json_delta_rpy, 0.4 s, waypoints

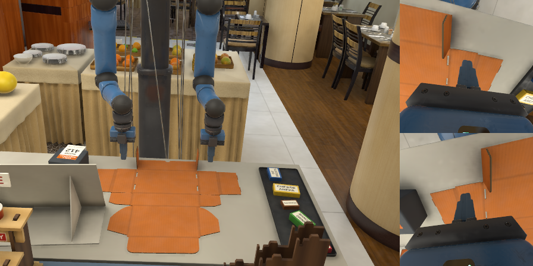R 366 -138 853, 0 1 -100, 9 100 1, 0. L 398 213 854, 0 -1 -100, 9 100 -1, 0. Base. Camera 1761 -69 1643, -89 15 -44, 14 99 6

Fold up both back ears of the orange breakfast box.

{"right": {"position": {"x": 133.7, "y": -46.6, "z": -24.8}, "rotation": {"roll": -0.5, "pitch": -0.1, "yaw": 0.0}}, "left": {"position": {"x": 139.9, "y": 25.0, "z": -25.4}, "rotation": {"roll": 0.4, "pitch": 0.0, "yaw": 0.0}}, "base": {"forward": 0.1, "left": 0.0, "turn_left": 0.0}}
